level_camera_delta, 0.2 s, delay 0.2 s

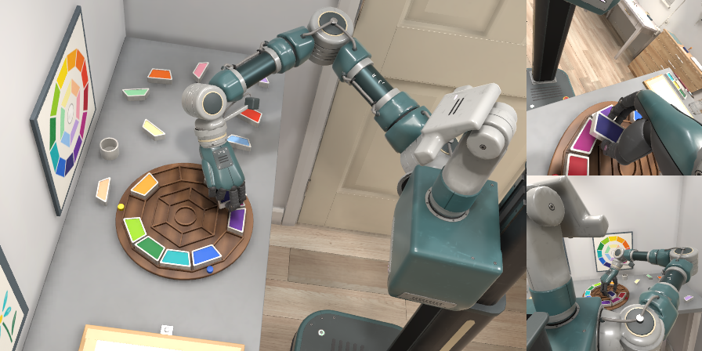R 50 1109 762, 1 100 0, 46 0 -89, 30, tips 15 23 124, 24 68 125, 6 68 125, -10 43 56, -22 42 51. Base. Camera 1181, 9 80 59, 99 -11 0

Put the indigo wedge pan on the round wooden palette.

R501508410500449500486t501515496i499493498m500492498r500499500l500500500 B500500500
